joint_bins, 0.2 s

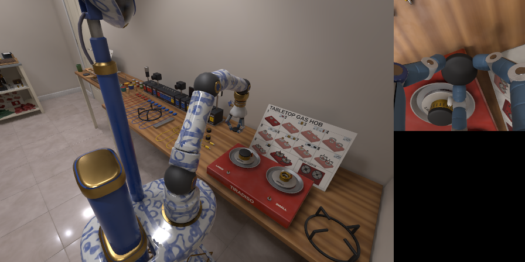R joints -31 33 -15 80 10 67 58, 554 189 148, 1 1 -100, 73 -69 0, 37, tips 0 -26 146, 23 13 146, -23 13 146. Torso joints 528. Base. Camera -172 -395 731, 50 66 -56, 80 -60 1

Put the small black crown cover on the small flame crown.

142 115 124 150 127 120 112 39 128 128 128 128 128 128 128 128 128 128 128 128 128
